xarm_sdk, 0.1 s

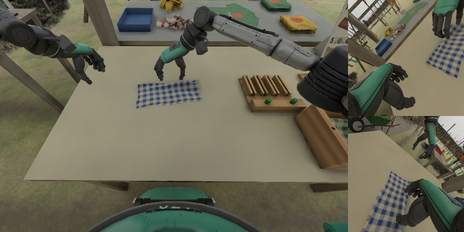R 564 11 91, 1 0 -100, 2 100 0, 64, tips 15 8 124, 21 86 125, 4 86 125, -13 87 121, -27 89 109. L 532 288 129, 0 0 -100, -95 31 0, 56, tips 15 -11 124, 21 -82 125, 4 -82 125, -13 -83 122, -28 -85 109. Base. Head 0 49. Camera 135 0 452, 55 0 -83, 0 -100 0
right.set_servo_cartesian([563.5, 10.8, 90.6, -179.8, 0.4, 178.7])
right.set_gripper_position(562)
right.move_thumb(14.8, 7.6, 124.1)
right.move_index(21.3, 86.1, 125.4)
right.move_middle(4.0, 86.1, 125.0)
right.move_ring(-12.9, 87.2, 121.5)
right.move_little(-27.3, 88.8, 109.4)
left.set_servo_cartesian([531.7, 288.0, 129.0, 179.9, 0.2, -107.9])
left.set_gripper_position(496)
left.move_thumb(14.6, -11.3, 124.4)
left.move_index(21.3, -82.3, 125.1)
left.move_middle(4.3, -82.3, 125.3)
left.move_ring(-12.7, -82.8, 122.0)
left.move_little(-27.8, -85.3, 109.1)
base.move(0.0, 0.0, 0.0)
head.move(0.0, 48.6)

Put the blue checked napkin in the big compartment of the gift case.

right.set_servo_cartesian([568.7, 15.9, 76.2, -179.8, 0.4, 181.7])
right.set_gripper_position(588)
right.move_thumb(14.8, 5.6, 124.1)
right.move_index(21.3, 87.1, 125.4)
right.move_middle(4.0, 88.1, 125.0)
right.move_ring(-12.9, 87.4, 121.5)
right.move_little(-27.5, 89.7, 109.4)
left.set_servo_cartesian([531.8, 288.1, 129.2, 179.9, 0.2, -107.9])
left.set_gripper_position(499)
left.move_thumb(14.7, -11.1, 124.4)
left.move_index(21.3, -81.8, 125.1)
left.move_middle(4.3, -82.5, 125.3)
left.move_ring(-12.6, -82.2, 122.0)
left.move_little(-27.7, -85.3, 109.2)
